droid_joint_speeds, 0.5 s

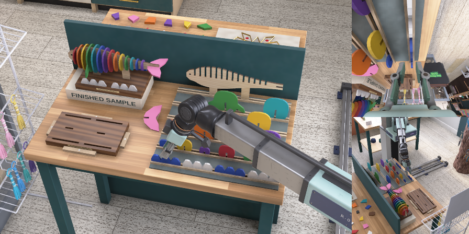R joints 28 91 137 124 11 -70 -29, 782 -334 68, 41 0 -91, 1 100 0, 26. Torso joints 593. Base. Camera 416 788 1384, 20 -68 -70, -97 -25 -4

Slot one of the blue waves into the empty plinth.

[0.00, -0.05, 0.000, 0.000, 0.00, 0.05, -0.01, 0.73, 0.000, 0.000, 0.000, 0.000]
